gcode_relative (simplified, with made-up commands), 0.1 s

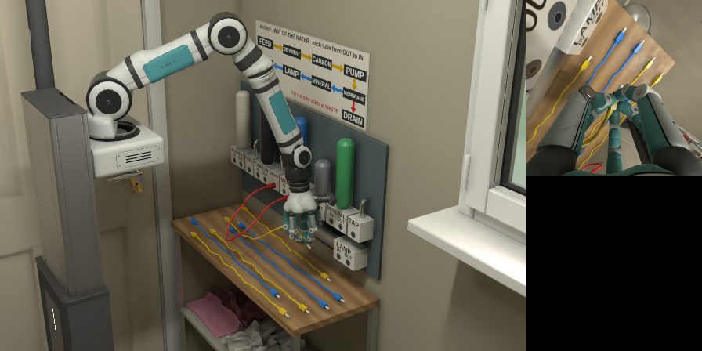R 530 -252 964, 1 -18 -98, -96 29 -6, 10, tips 0 -9 141, 15 -6 145, 7 9 142, -10 15 143, -14 -8 144. Base. Camera -578 -1834 1956, 48 79 -38, 85 -52 -1

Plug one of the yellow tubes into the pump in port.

G91 G1 X0.0 Y-4.5 Z25.9 A-2.5 B0.4 C2.3 S17.2
